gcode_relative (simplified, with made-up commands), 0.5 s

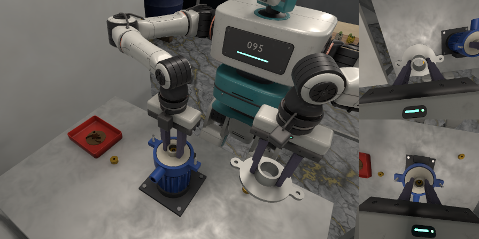R 457 -63 189, 0 0 -100, -4 100 0, 36. L 425 186 259, 0 0 -100, 5 -100 0, 51. Base. Camera 785 188 708, -59 -41 -69, -59 81 2

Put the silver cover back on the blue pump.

T1 G91 G1 X0.2 Y0.0 Z11.5 A0.0 B0.0 C0.0 S56.0
T2 G91 G1 X0.0 Y0.0 Z0.0 A0.0 B0.0 C0.0 S40.6
